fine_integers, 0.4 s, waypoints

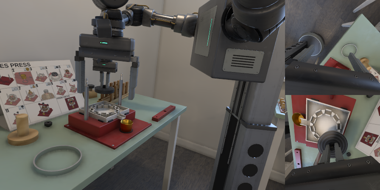R 545 -133 943, 0 0 -100, 100 -4 1, 15. L 430 371 1056, 0 0 -100, 99 -11 0, 110. Base. Camera 339 797 1174, 1 -96 -27, -100 -4 9
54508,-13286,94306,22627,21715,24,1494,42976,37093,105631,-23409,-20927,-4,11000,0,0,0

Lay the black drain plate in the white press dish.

52860,-8109,90621,22129,22288,91,0,42981,37094,105640,-23412,-20931,-1,11000,-4,0,3
